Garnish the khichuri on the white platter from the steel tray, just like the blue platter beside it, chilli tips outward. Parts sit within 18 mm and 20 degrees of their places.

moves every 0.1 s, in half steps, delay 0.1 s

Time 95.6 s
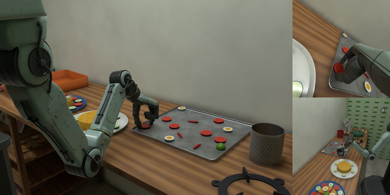C519 R495632541500600500581500559024t519526648i520586650m508553589r487548579e444625456

R500500500m500500496r500500497
R500492500m500500497r500501497
R498482501m500500497
R489468506
R475456513500502500500
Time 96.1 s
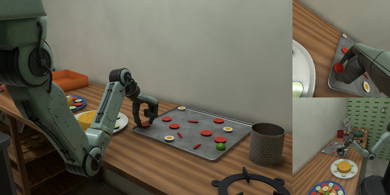C519 R494630541500600500581500559023t519526648i520585650m508553583r487549574e444625457

R452456525
R431460536500502500500
R414468542500504500500
R407474546
R403482548498502501500
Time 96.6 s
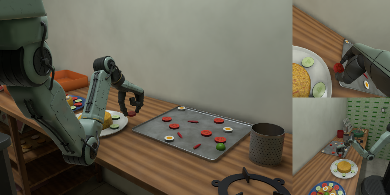C519 R480620548500600500582499557023t519527648i520584650m508553583r487549574e439621466

R404486550500502500500
R404488550500502500500
R403490548501502502500
R404494550501504502500
R404498550
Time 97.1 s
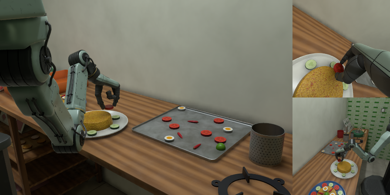C519 R450616563500600500584500554022t519527648i520584650m508553583r487549574e427615476

R407504546500502500500
R410510544501502502500
R421520539501502502500t501503500r500500499
R436530533501502502500
R456540523501502502500
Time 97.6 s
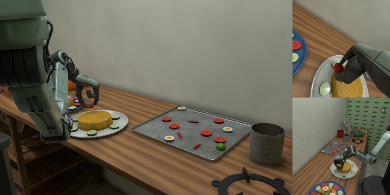C519 R428618574500600500585500552022t519527648i520584650m508553583r487549574e415609484

R475546513500502500500
R489544506
R498536501
R500524500
R502514499
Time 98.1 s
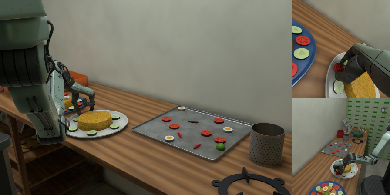C519 R421630578500600499586500551022t520527648i520584650m508553583r487549573e412609483

hold
R500502500
R500500500
hold
Rt500502500i500498500
R500498500t500501500i500499500
R500496500t500499500i500501500
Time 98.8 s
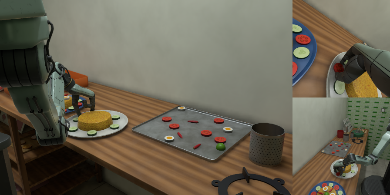C519 R421631578500600500586500551022t520527648i520584650m508553583r487549573e412610482

R500490500
R500486500t500499500i500501500
R500490500t500499500i500501500
Rt500499500i500501500
Rt500499500i500501500
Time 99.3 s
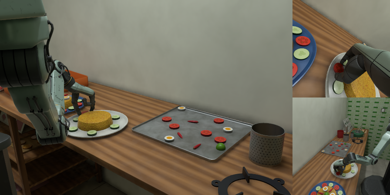C519 R421629578500600500586500551025t520526649i520586650m508552583r487549573e412609482

Rt500499500i500501500m500500502r500500502
R500498500t500499500i500502500m500500504r500499504
R500490500t500495500i500505500m500500505r500499505
R502482499t500494500i500506500m500500503r500499504
R508468498m500500503r500500503
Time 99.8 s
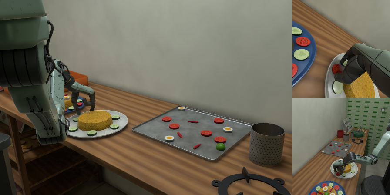C519 R421628578500600500586500551030t520523649i520590650m508552587r487548577e412609483

R521456496
R549456490
R577466483500498500500
R594480481
R603490481
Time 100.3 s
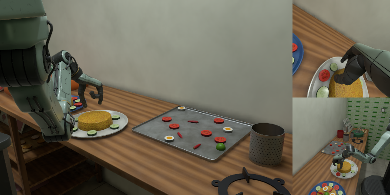C519 R434618575500600500586500552035t520519649i520593650m508552589r487548579e416608485

R605496482500498500500
R604500480
R606506479
R604508480
R604508480500498500500
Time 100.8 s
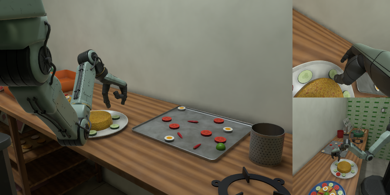C519 R463618570500600500585500553035t519519649i520593650m508552589r487548579e431611481

R604510480
R604510480501498497500
R604512480
R604514480
R602514479500498500500
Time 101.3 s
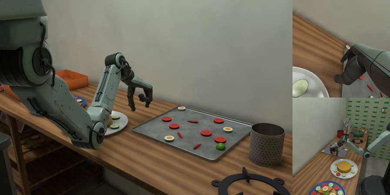C519 R492621564500600500584500554035t520519649i520593650m508552589r487548579e445612477

R600514480
R594514481
R578516485
R560516489502498499500
R533516494
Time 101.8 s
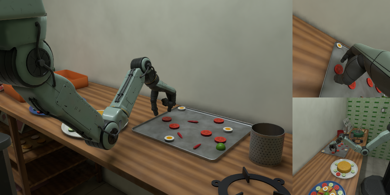C519 R517625559499600500583501555035t519519649i520593650m508552589r487548579e457611474

R514516497
R502510499
hold
hold
hold
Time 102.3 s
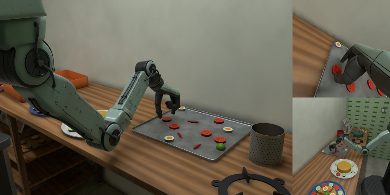C519 R520628559500600500583500556035t519519649i520593650m508552589r487548579e459611473

R502514499t500505500i500497500
R502526499t500506500i500495500
R500524500t500506500
R500514500t500504500i500495500
Rt500503500i500496500
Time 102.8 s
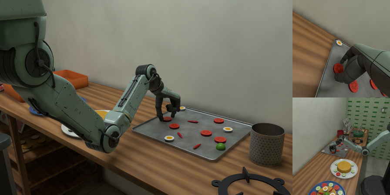C519 R520632559500600500583500556027t520525649i520589650m508552589r487548579e458612471

Rt500503500i500496500
Rt500504500i500495500
Rt500502500i500497500
Rt500502499i500497499m500500497r500500497
Rt500505499i501495499m500500496r500500496
hold
R500494500m500500497r500501497
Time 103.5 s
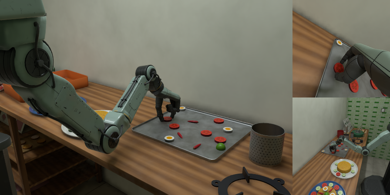C519 R520632559500600500583500556023t520527648i520586650m508552586r487548576e458612471

R497484499500498500500m500500497
R484472499500494500500r500501498
R467466497500490500500
R442468496500484500500
R421472496500478500500
